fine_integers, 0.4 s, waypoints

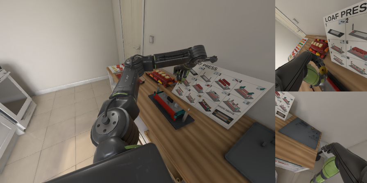R 281 -286 365, 0 0 -100, 100 0 0, 96, tips 15 -12 123, 21 106 124, 4 106 125, -12 107 122, -28 104 102. L 499 500 184, 0 0 -100, -34 -94 0, 23, tips 15 -26 124, 24 -63 126, 6 -63 125, -10 -43 56, -22 -42 51. Base. Head 71 37. Camera 50 82 499, 26 75 -61, 94 -33 0
28091,-28579,36504,-22213,-22209,34,9600,1499,-1212,12304,2108,10574,12421,400,10639,12530,-1250,10677,12160,-2810,10441,10219,49882,49951,18411,-30901,5433,27,2258,1532,-2560,12424,2418,-6342,12564,646,-6295,12470,-1014,-4264,5604,-2185,-4198,5139,0,0,0,12369,6495

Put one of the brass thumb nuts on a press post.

28133,-28689,36468,-22202,-22199,19,9600,1492,-1200,12307,2112,10562,12425,393,10631,12533,-1256,10666,12164,-2816,10434,10224,49912,49947,18519,-30876,5434,34,761,1704,-3732,12138,2226,-5558,12286,635,-5917,12315,-1026,-4289,5568,-2147,-4196,5142,-281,1501,1132,12364,6495
